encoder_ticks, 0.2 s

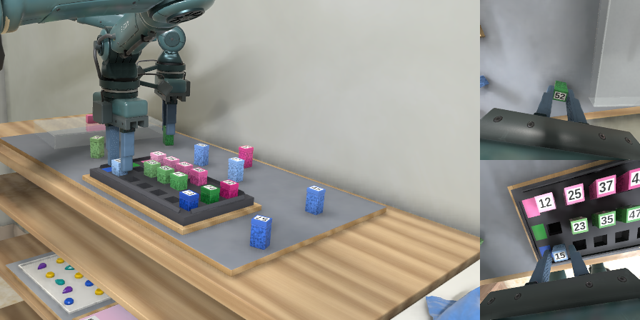R joints 98 -11 -111 83 -79 69 76, 366 129 57, 0 0 -100, 25 -97 0, 34. L joints 92 47 -109 67 98 -74 12, 556 364 52, 0 0 -100, 13 99 0, 24. Torso joints 362. Base. Camera 83 -792 358, 48 83 -29, 87 -49 6
3159,1923,784,2993,1148,2832,2910,34,3094,2577,806,2812,3169,1201,2183,24,362,0,0,2048

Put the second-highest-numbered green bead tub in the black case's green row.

3160,1923,785,2993,1149,2833,2910,34,3094,2577,806,2812,3169,1201,2183,17,362,0,0,2048
